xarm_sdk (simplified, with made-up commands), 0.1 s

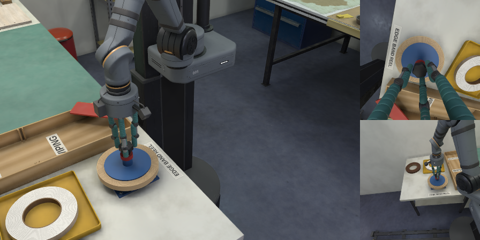R 296 -379 121, 0 0 -100, 88 -48 0, 42. Base. Camera 1052 -700 833, -66 45 -61, 56 83 0
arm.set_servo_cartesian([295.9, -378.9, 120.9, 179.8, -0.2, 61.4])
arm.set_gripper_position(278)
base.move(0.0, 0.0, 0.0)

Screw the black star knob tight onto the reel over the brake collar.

arm.set_servo_cartesian([295.5, -379.7, 120.9, 179.8, -0.2, 45.4])
arm.set_gripper_position(186)
